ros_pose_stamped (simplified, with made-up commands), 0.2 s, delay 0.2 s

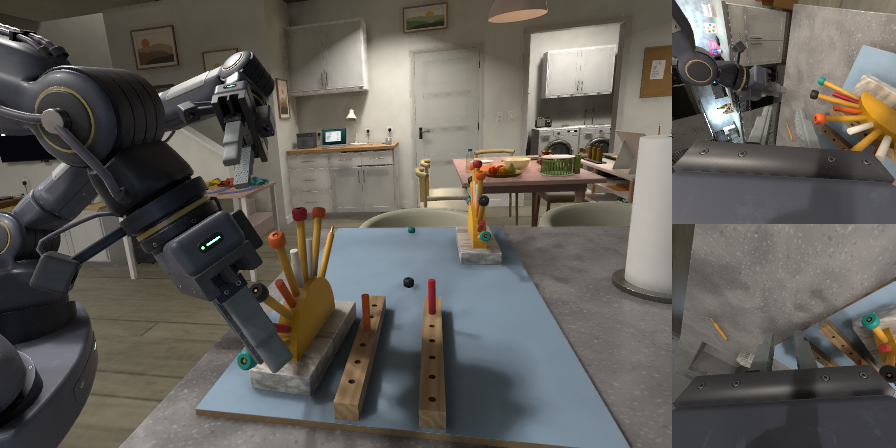R 419 -495 175, 41 -18 -89, -17 95 -27, 25. L 448 -266 307, -28 -78 -56, 30 48 -82, 30. Base. Camera 365 -813 361, 35 90 -25, 92 -38 -7
right_pose: {position: {x: 0.4190, y: -0.4950, z: 0.1752}, orientation: {x: -0.110, y: 0.967, z: -0.117, w: 0.200}}
right_gripper: {position: 0.0253}
left_pose: {position: {x: 0.4483, y: -0.2665, z: 0.3068}, orientation: {x: -0.203, y: -0.860, z: 0.465, w: 0.052}}
left_gripper: {position: 0.0298}
base: {forward: 0.0000, left: 0.0000, turn_left: 0.000}

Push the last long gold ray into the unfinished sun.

right_pose: {position: {x: 0.4201, y: -0.4960, z: 0.1742}, orientation: {x: -0.109, y: 0.967, z: -0.116, w: 0.200}}
left_pose: {position: {x: 0.4496, y: -0.2676, z: 0.3060}, orientation: {x: -0.203, y: -0.860, z: 0.464, w: 0.052}}
base: {forward: -0.0640, left: -0.1009, turn_left: 0.218}
